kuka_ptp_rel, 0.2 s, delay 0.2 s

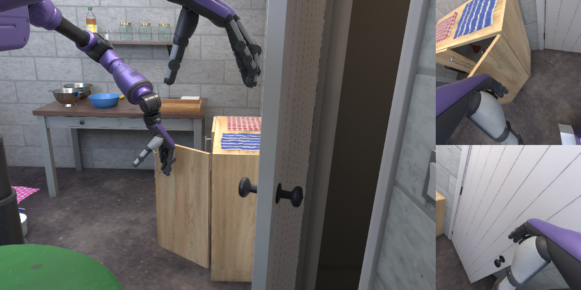R joints 79 46 -66 113 -125 90 -120, 778 -282 1299, 0 0 -100, 100 0 0, 168, tips 26 -18 216, 37 182 218, 7 183 219, -22 184 213, -49 181 180. L joints 41 58 -81 99 45 -66 86, 525 487 733, -42 -20 -89, -71 -53 46, 168, tips 26 18 216, 37 -182 218, 7 -183 219, -22 -184 213, -49 -181 180. Torso joints 685. Camera 737 -1168 1419, 7 94 -32, 100 -7 2

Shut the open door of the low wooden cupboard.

R: PTP_REL {A1 0.02, A2 -0.01, A3 0.00, A4 0.05, A5 -0.01, A6 0.05, A7 0.04}
L: PTP_REL {A1 -0.18, A2 0.83, A3 -0.07, A4 -0.10, A5 -0.31, A6 1.35, A7 -1.72}
